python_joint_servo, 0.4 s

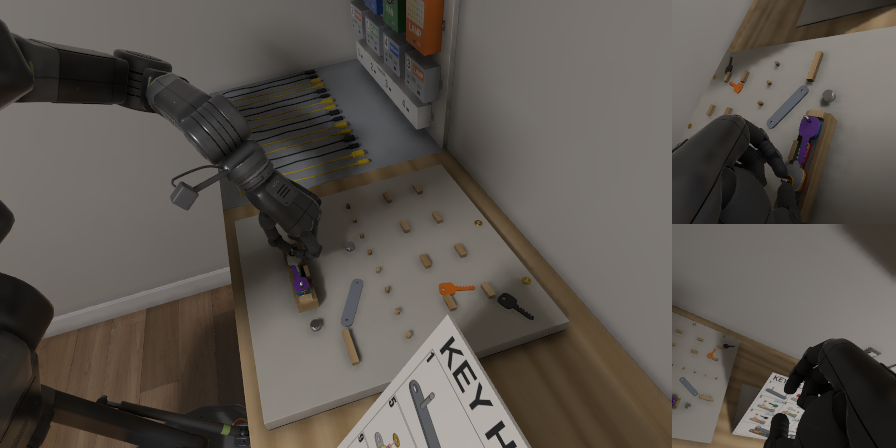R joints 134 7 -68 92 -82 113 -93, 298 46 563, 0 0 -100, 100 0 0, 11, tips 18 29 106, 17 65 108, 6 44 74, -10 40 66, -21 39 60. L joints 21 58 -41 128 42 -68 29, 355 215 59, -8 4 -100, -89 44 9, 1, tips 17 -34 107, 19 -56 108, 6 -45 63, -10 -42 56, -22 -42 51. Torso joints 377. Base. Camera 472 -204 533, -8 71 -70, 99 -1 -12
right.servo_j([2.344, 0.128, -1.178, 1.597, -1.423, 1.975, -1.618])
right.gripper.move(0.011)
right.move_thumb(0.018, 0.029, 0.106)
right.move_index(0.017, 0.065, 0.108)
right.move_middle(0.006, 0.044, 0.074)
right.move_ring(-0.010, 0.040, 0.066)
right.move_little(-0.021, 0.039, 0.060)
left.servo_j([0.358, 1.020, -0.709, 2.238, 0.728, -1.181, 0.501])
left.gripper.move(0.001)
left.move_thumb(0.017, -0.034, 0.107)
left.move_index(0.019, -0.056, 0.108)
left.move_middle(0.006, -0.045, 0.063)
left.move_ring(-0.010, -0.042, 0.056)
left.move_little(-0.022, -0.042, 0.051)
torso.move(0.377)
base.move(0.000, 0.000, 0.000)

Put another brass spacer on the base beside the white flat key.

right.move_thumb(0.018, 0.028, 0.106)
right.move_middle(0.006, 0.044, 0.075)
right.move_ring(-0.010, 0.041, 0.066)
right.move_little(-0.020, 0.039, 0.060)
left.servo_j([0.274, 1.055, -0.687, 2.256, 0.646, -1.053, 0.530])
left.gripper.move(0.000)
left.move_thumb(0.018, -0.040, 0.103)
left.move_index(0.020, -0.051, 0.106)
left.move_middle(0.006, -0.045, 0.062)
left.move_ring(-0.011, -0.043, 0.055)
left.move_little(-0.022, -0.042, 0.052)
